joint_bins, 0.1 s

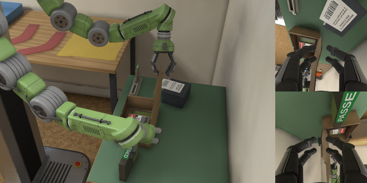R joints 18 26 23 52 94 -128 -129, 626 -179 166, 15 72 -68, -98 22 2, 25, tips 18 -21 146, 18 21 147, -18 21 146, -18 -21 146. L joints 7 30 22 64 86 -147 -104, 627 164 201, 8 -40 -91, 97 22 -1, 26, tips 18 21 146, 18 -21 146, -18 -21 146, -18 22 146. Torso joints 763. Base. Camera 734 -949 978, -15 77 -63, 98 20 1

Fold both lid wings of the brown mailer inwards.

126 127 126 129 125 133 125 36 128 130 128 128 127 128 128 126 128 128 130 128 127 128 124 130 122 134 123 40 128 126 128 128 130 128 128 130 128 128 126 128 128 128 128 128
